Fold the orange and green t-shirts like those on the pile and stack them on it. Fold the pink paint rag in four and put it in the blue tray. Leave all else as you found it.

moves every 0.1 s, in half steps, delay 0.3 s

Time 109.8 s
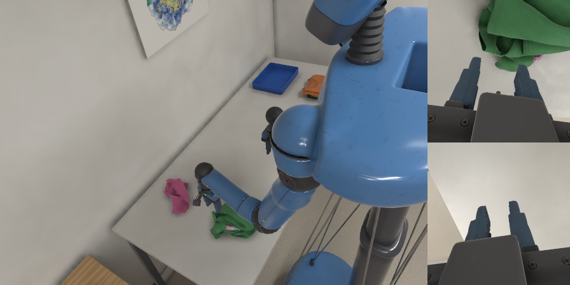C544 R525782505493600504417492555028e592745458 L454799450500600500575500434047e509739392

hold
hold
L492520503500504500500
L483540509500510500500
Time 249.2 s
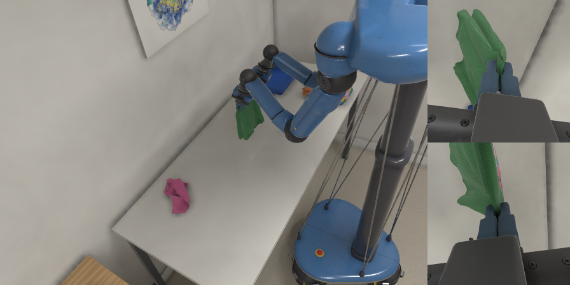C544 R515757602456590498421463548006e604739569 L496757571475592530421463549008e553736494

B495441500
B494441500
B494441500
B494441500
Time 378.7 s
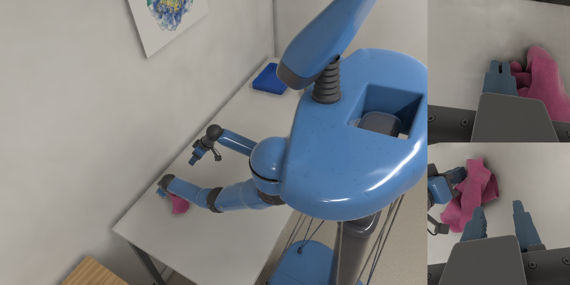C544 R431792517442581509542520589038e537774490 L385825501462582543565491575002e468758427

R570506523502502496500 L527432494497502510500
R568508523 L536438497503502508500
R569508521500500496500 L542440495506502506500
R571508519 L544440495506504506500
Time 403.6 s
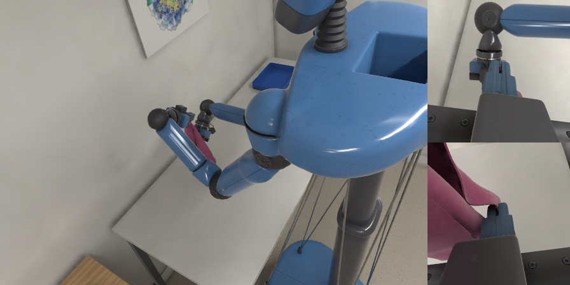C544 R432767503457564437414493551002e529728503 L445711502531562572580524445002e474727422

R502486520512502501500 L494508496496506530500
R504488520510500501500 L496508496496506532500
R502486520510500503500 L496506496496506532500
R502486522512502503500 L494506496494506532500
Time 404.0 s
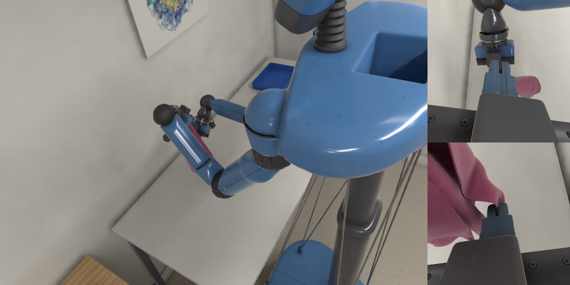C544 R433764507456569443415488552002e529729503 L444713500518570569569541440002e477728423

R506488521512502501500 L492510493494508530500
R512488521514504501500 L493518489490510529500
R517490519518506501500 L489524485486510527500
R519490519518506501500 L487526483486510527500
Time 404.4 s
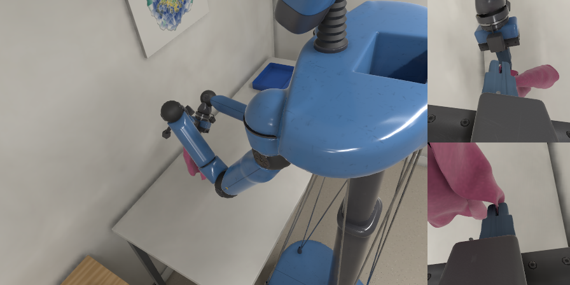C544 R434761512454573449416483551002e530729504 L442715499504576565555553435002e480730423

R519488519518504501500 L485526483484510527500
R521490520518504501500 L485526485484510525500
R521490520518504501500 L485526485484510525500
R518490521518506501500 L487526485484510527500
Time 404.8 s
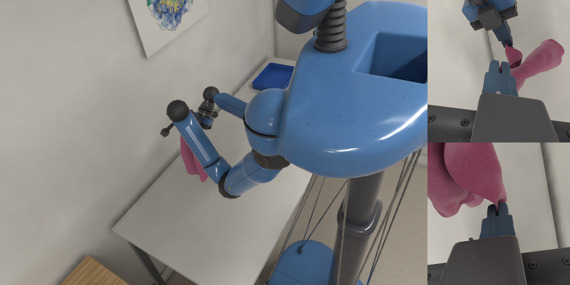C544 R437759517452578461418476552002e534732502 L440721496492581558538556426002e483731423

R518490521520506502500 L487526485484510527500
R521488520520506502500 L485526483484512527500
R521488518518504501500 L485524483484512527500
R519490517518504501500 L485526485484512525500
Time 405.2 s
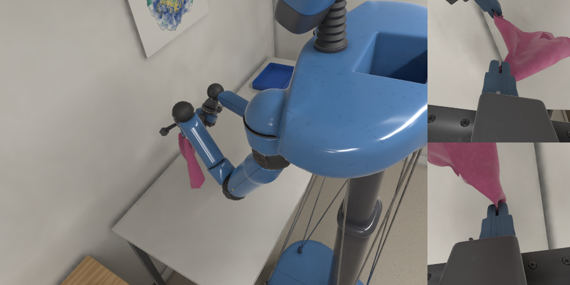C544 R441757521450583474420468551002e537734500 L436727493480585548521552417002e487733422

R519492519518506499500 L483528485484512523500
R519492517516508499500 L481534483483516519500
R517494513516508499500 L479538482481522515500
R517494511516508497500 L477540482481524513500
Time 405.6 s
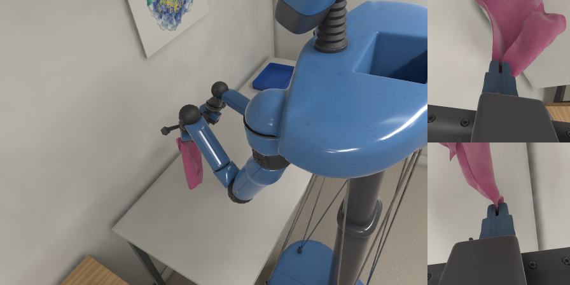C544 R446754526449585488422460549002e541736497 L433733489467585540503544410002e491736419

R515494509516510497500 L475540482483522515500
R517494509516510497500 L475538482483522515500
R519494511516508497500 L477538482481522513500
R517494513516508497500 L477538480481522513500
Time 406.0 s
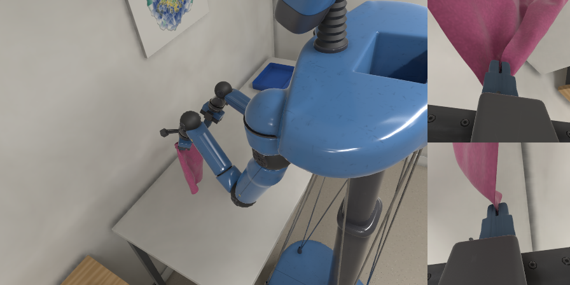C544 R450753529450586502425455548002e543738495 L428741486463587534484530406002e492737416

R517496511514508499500 L479536482483520513500
R512496507508506499500 L487522491489512509500
hold
R500498502502500500500 L500498498500500500500
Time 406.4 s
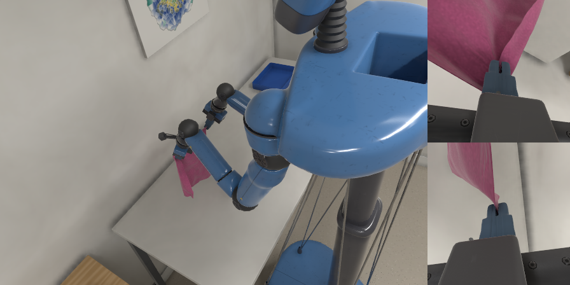C544 R454752531452586516427451548002e546739492 L423750482460587528465514407002e494739414

R500500502 L500498498
hold
hold
hold
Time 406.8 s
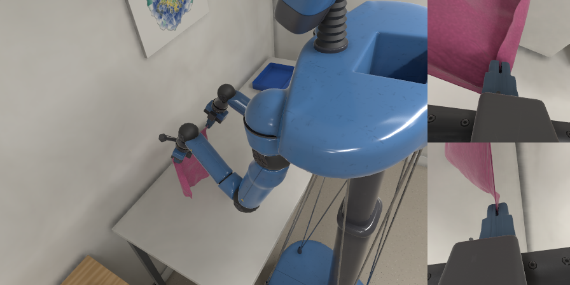C544 R454751532452586519428450547002e546740492 L422752481458587527461510408002e494739413

hold
hold
hold
hold
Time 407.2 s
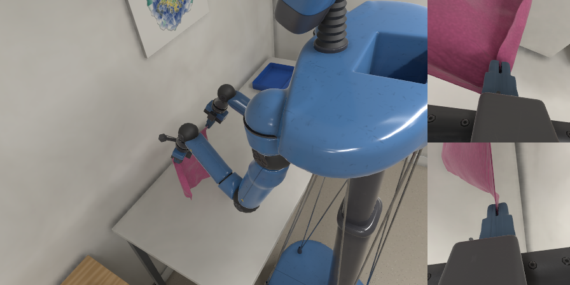C544 R454751532452586519428450547002e546740492 L422752481459587527461510408002e494739413

hold
hold
hold
hold
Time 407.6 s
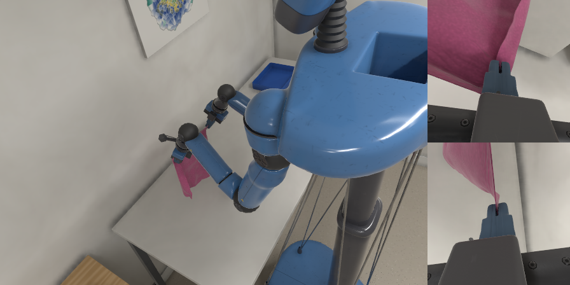C544 R454751532452586519428450547002e546740492 L422752481459587527461510408002e494739413

hold
hold
hold
hold
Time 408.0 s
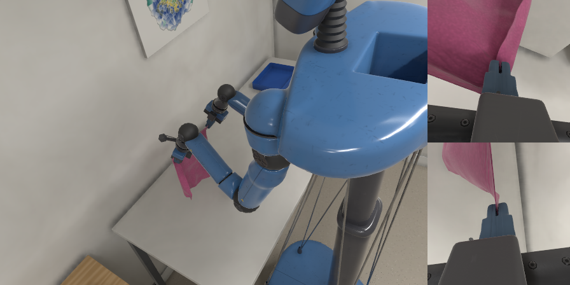C544 R454751532452586519428450547002e546740492 L422752481459587527461510408002e494739413

hold
hold
hold
hold
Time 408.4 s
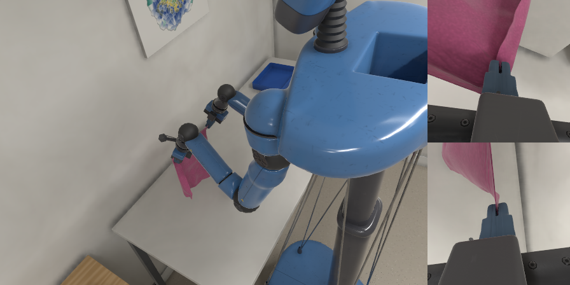C544 R454751532452586519428450547002e546740492 L422752481459587527461510408002e494739413

hold
hold
hold
hold
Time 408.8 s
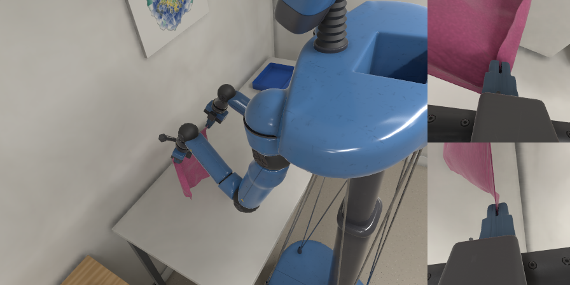C544 R454751532452586519428450547002e546740492 L422752481459587527461510408002e494739413

hold
R485502511 L485510511
R468502522 L470524522
R462504527 L464530527
R462506525 L464530527
R475510516 L474532520
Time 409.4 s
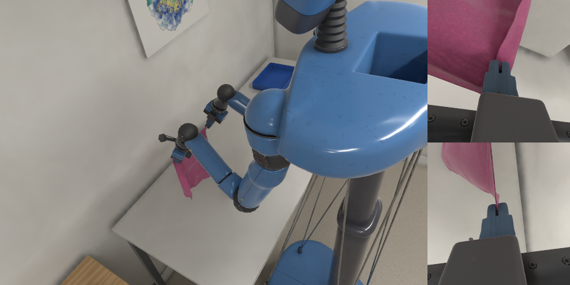C544 R452752533452586519428450547002e543738493 L420754483459587527461510408002e492738415

R489514509 L485532513
R500520502 L494534506
R504522498 L498534502
R506526496 L498536500
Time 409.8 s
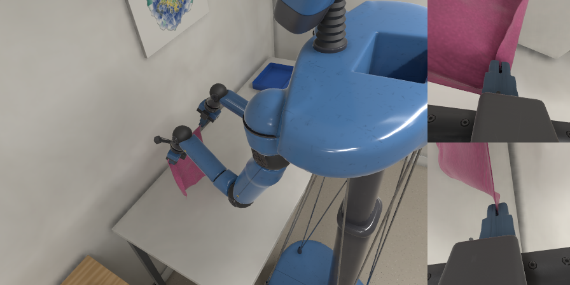C544 R445754537453586519427450547002e539736495 L413761488459587527461510408002e489736417

R508528495 L500536498
R521526488498500500500 L513532491
R536524479498500498500 L529526482
R548524472498500498500 L540522473498498498500
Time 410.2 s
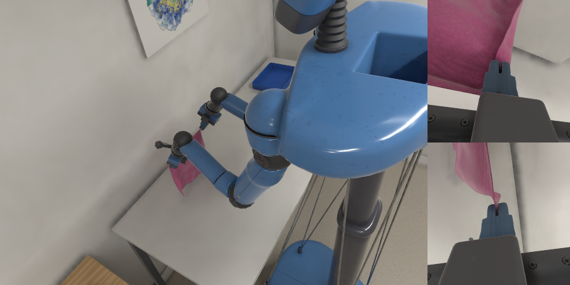C544 R446759537453586519428450547002e542738494 L412769489458587527461510408002e491737416

R553524466498500498500 L546518469
R555524466498500498500 L546518469498500496500
R553524466498500498500 L544520469
R549528468498500498500 L542524471498498496500
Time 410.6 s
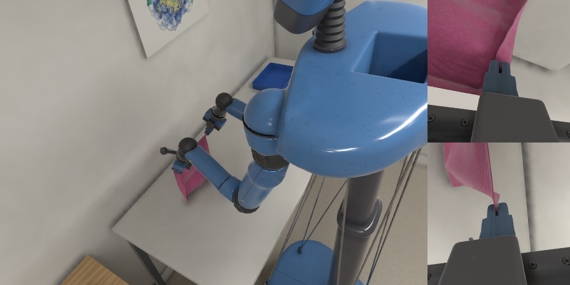C544 R454765532454587518427451548002e551742489 L419775484459587526461510408002e497740410

R548532470498500498500 L542528471
R548534472498500498500 L542530471
R548536470498500498500 L542528473500498498500
R548536470498500498500 L542528471498498496500
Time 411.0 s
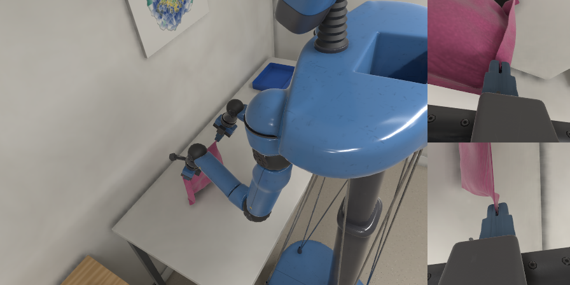C544 R465771524455588517426453548002e563744484 L428780478461589525461509408002e504743403

R548536470498500498500 L542530471
R546538471498500498500 L542530473498498498500
R546540473498500496500 L540532473498498498500
R544542473 L536536475498498496500
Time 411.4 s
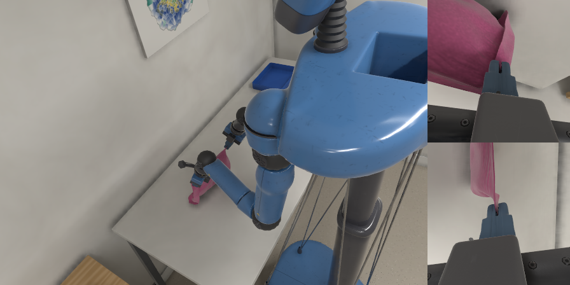C544 R475779518457589516425455549002e575746479 L438787472463589525462509408002e511745395

R540546473498500498500 L534538477
R540548475496500498500 L536540477498500496500
R540548475496500496500 L536542477498500496500
R540548475 L536540477498498496500
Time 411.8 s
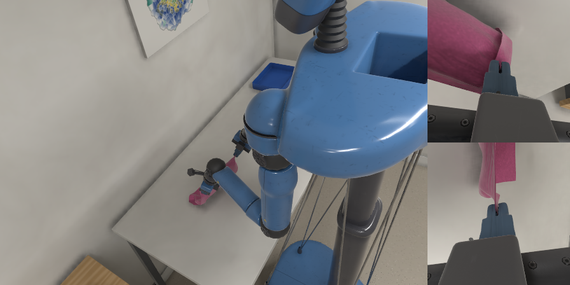C544 R485788511458590515425457549002e585745475 L446794467464590523462508408002e517746389

R540548475498500496500 L536540475498498496500
R538548477496500496500 L532538478498498496500
R536548479 L530538480498498496500
R534546480498500496500 L527538482498498496500
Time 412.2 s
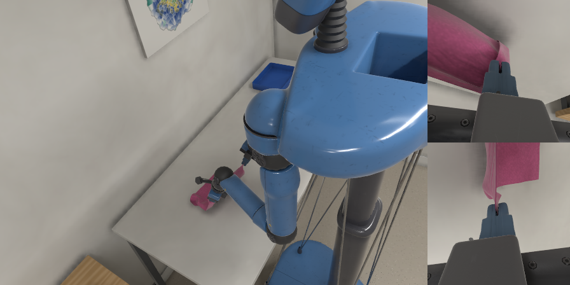C544 R493798506460591514424459550002e593744473 L454803462466592522462508408002e521745383

R531546482496500496500 L525536482498498496500
R529546482496500496500 L523536484498498496500
R527546482496500496500 L523534484498498496500
R527542484496500496500 L521530484498498496500
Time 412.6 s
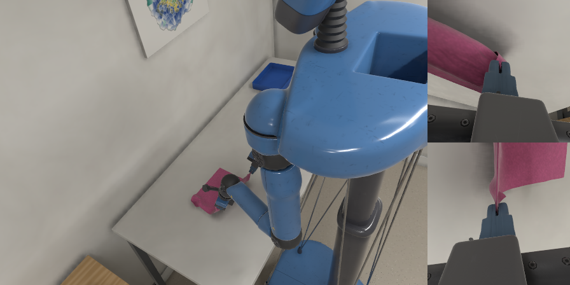C544 R500808501463592512422462550002e598742472 L460812457469593520462508408002e523745379

R525538486498500496500 L519526485498498496500
R521534490498500496500 L515520489498498496500
R517530491496500496500 L513516491496498496500
R515528491 L513514491
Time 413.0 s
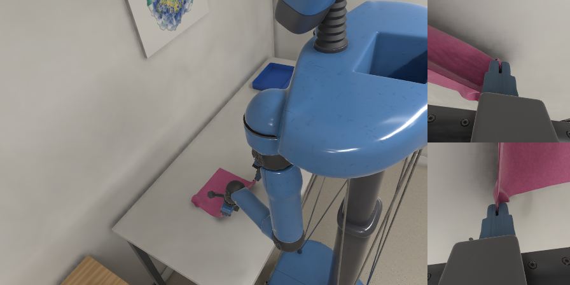C544 R506817498465593510422465551002e601742472 L465819454471594519462507408002e524745377

R515526491498500496500 L511514493498498496500
R512516495 L506508494
hold
hold
